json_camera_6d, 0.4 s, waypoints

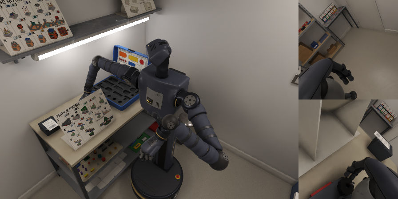R -562 78 1704, -3 77 64, -41 57 -71, 46, tips 14 16 124, 24 76 125, 6 77 125, -10 41 59, -22 40 53. L -6 278 929, -2 77 64, 85 -33 42, 21, tips 15 -29 125, 24 -65 125, 7 -65 125, -10 -41 66, -21 -39 60. Base. Camera 1192, 2 -77 -64
{"right": {"position": [-0.562, 0.078, 1.704], "rotation": [0.913, 0.279, -0.297, -0.406, 0.572, -0.713], "gripper": 0.046, "thumb": [0.014, 0.016, 0.124], "index": [0.024, 0.076, 0.125], "middle": [0.006, 0.077, 0.125], "ring": [-0.010, 0.041, 0.059], "little": [-0.022, 0.040, 0.053]}, "left": {"position": [-0.006, 0.278, 0.929], "rotation": [-0.531, -0.549, 0.646, 0.847, -0.328, 0.419], "gripper": 0.021, "thumb": [0.015, -0.029, 0.125], "index": [0.024, -0.065, 0.125], "middle": [0.007, -0.065, 0.125], "ring": [-0.010, -0.041, 0.066], "little": [-0.021, -0.039, 0.060]}, "base": [0.000, 0.000, 0.000]}

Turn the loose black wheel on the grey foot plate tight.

{"right": {"position": [-0.563, 0.079, 1.703], "rotation": [0.992, 0.097, -0.076, -0.120, 0.627, -0.769], "gripper": 0.047, "thumb": [0.015, 0.015, 0.124], "index": [0.024, 0.077, 0.125], "middle": [0.007, 0.078, 0.125], "ring": [-0.010, 0.040, 0.064], "little": [-0.021, 0.039, 0.058]}, "left": {"position": [-0.006, 0.278, 0.929], "rotation": [-0.531, -0.549, 0.645, 0.847, -0.328, 0.418], "gripper": 0.022, "thumb": [0.015, -0.028, 0.125], "index": [0.024, -0.066, 0.125], "middle": [0.007, -0.065, 0.125], "ring": [-0.010, -0.041, 0.066], "little": [-0.022, -0.039, 0.059]}, "base": [0.001, 0.000, -0.001]}
